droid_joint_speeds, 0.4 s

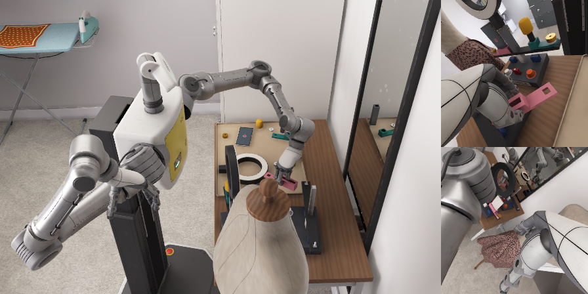R joints 125 147 -66 125 -47 113 158, 130 -427 570, -3 -23 -97, 76 63 -17, 104, tips 9 -10 133, 25 112 135, 7 113 135, -11 113 131. L joints 54 62 -62 116 107 -62 -58, 497 171 165, -1 -2 -100, 38 92 -2, 24, tips 15 -29 134, 26 -69 135, 7 -69 135, -11 -46 60. Torso joints 795. Base. Camera 588 -1190 1515, -19 73 -65, 98 22 -4

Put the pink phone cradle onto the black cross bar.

[0.00, 0.00, 0.00, 0.00, 0.00, 0.00, 0.00, 0.00, 0.000, 0.000, 0.000, 0.000, 0.000, 0.000, 0.000, 0.000, 0.000, 0.000, 0.000, 0.000, 0.21, -0.29, 0.03, -0.41, 0.26, -0.57, -0.64, 0.91, 0.000, 0.000, 0.000, 0.000, 0.000, 0.000, 0.000, 0.000, 0.000, 0.000, 0.000, 0.000, 0.000, 0.000, 0.000, 0.000]
